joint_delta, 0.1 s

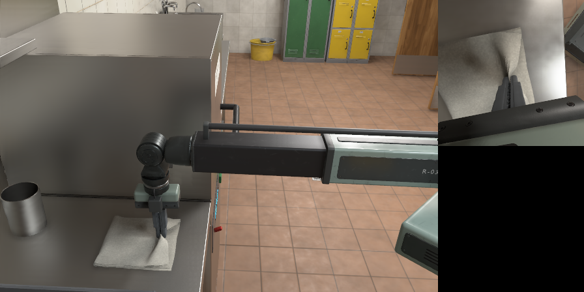R joints -44 282 0 -91 88, 627 549 935, -1 -2 -100, -69 -72 2, 3. Torso joints 692. Camera -103 1003 1654, 65 -59 -47, -67 -74 1

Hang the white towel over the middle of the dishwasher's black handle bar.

R500500500500500501 T528
